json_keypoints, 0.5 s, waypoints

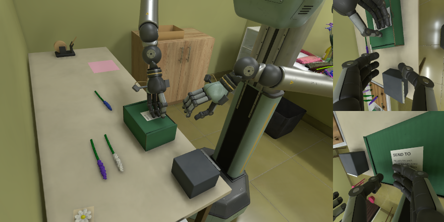R 491 -9 108, 3 50 -87, -4 -87 -50, 20, tips 0 -21 145, 23 17 146, 0 17 146, -23 18 146. L 419 103 169, 58 -24 -78, -77 16 -62, 44, tips 0 32 145, 23 -30 147, 0 -30 147, -23 -30 146. Base. Camera 840 545 602, -46 -67 -59, -86 50 10
{"right": {"points": [487.2, -69.0, 212.4, 491.8, 8.2, 118.4, 490.2, -26.8, 98.3], "thumb": [0.0, -20.9, 145.4], "index": [23.0, 16.8, 145.6], "middle": [0.0, 17.1, 145.9], "ring": [-23.0, 17.9, 146.2]}, "left": {"points": [350.2, 131.3, 262.8, 394.9, 107.7, 149.4, 443.9, 97.5, 188.7], "thumb": [0.0, 31.6, 145.0], "index": [23.0, -29.8, 146.6], "middle": [0.0, -29.7, 146.8], "ring": [-23.0, -29.6, 146.4]}, "base": [0.0, 0.0, 0.000]}

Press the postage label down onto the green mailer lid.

{"right": {"points": [488.0, -89.4, 213.6, 492.4, -11.6, 120.0, 490.8, -47.7, 99.3], "thumb": [0.0, -20.8, 145.4], "index": [23.0, 19.9, 147.1], "middle": [0.0, 18.5, 146.8], "ring": [-23.0, 19.3, 146.3]}, "left": {"points": [351.0, 131.5, 262.9, 395.5, 107.8, 149.5, 444.7, 97.6, 188.9], "thumb": [0.0, 31.8, 144.9], "index": [23.0, -29.6, 146.5], "middle": [0.0, -29.8, 146.7], "ring": [-23.0, -29.7, 146.3]}, "base": [0.0, 0.2, 0.000]}
